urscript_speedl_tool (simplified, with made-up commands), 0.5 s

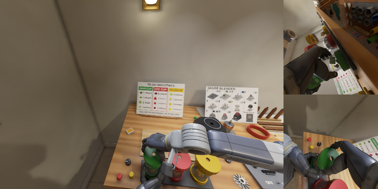R 53 450 231, -1 100 -1, -76 0 65, 84, tips 15 -1 126, 26 97 125, 7 99 125, -10 41 58, -21 40 52. L 52 547 230, 8 18 98, -100 -1 9, 58, tips 15 -12 125, 22 -84 125, 4 -85 125, -12 -87 121, -27 -87 109. Base. Camera 614, 0 50 87, 100 0 0

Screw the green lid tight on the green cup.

right: speedl(in_tool([0.000, 0.002, -0.001, -0.01, 0.00, 1.72]), a=5)
right: rq_move(72)
right: set_thumb([0.003, -0.002, 0.000])
right: set_index([0.000, 0.000, 0.000])
right: set_middle([0.000, 0.000, 0.000])
right: set_ring([0.000, 0.000, 0.000])
right: set_little([0.000, 0.000, 0.000])
left: speedl(in_tool([0.000, 0.001, 0.001, 0.00, 0.00, 0.00]), a=5)
left: rq_move(140)
left: set_thumb([0.000, 0.000, 0.000])
left: set_index([0.000, 0.000, 0.000])
left: set_middle([0.000, 0.000, 0.000])
left: set_ring([0.000, 0.000, 0.000])
left: set_little([0.000, 0.000, 0.000])
set_base([0.000, 0.000, 0.000])
